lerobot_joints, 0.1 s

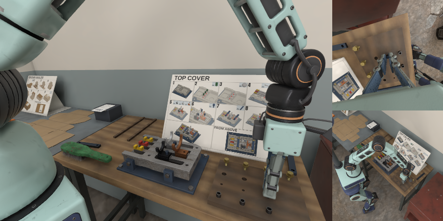R joints 25 41 -10 103 11 37 -147, 442 -269 33, -1 0 -100, -96 -26 1, 10. Torso joints 383. Base. Camera 53 -311 360, 68 64 -34, 67 -74 -6
{"j1.pos": 25.0, "j2.pos": 41.0, "j3.pos": -10.5, "j4.pos": 103.3, "j5.pos": 11.1, "j6.pos": 37.1, "j7.pos": -147.1, "grip.pos": 8, "t1.pos": 382.6, "forward.pos": 0.0, "left.pos": 0.0, "turn_left.pos": 0.0}

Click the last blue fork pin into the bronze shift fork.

{"j1.pos": 24.9, "j2.pos": 40.5, "j3.pos": -10.6, "j4.pos": 103.4, "j5.pos": 11.0, "j6.pos": 37.5, "j7.pos": -147.1, "grip.pos": 0, "t1.pos": 382.7, "forward.pos": 0.0, "left.pos": 0.1, "turn_left.pos": 0.0}
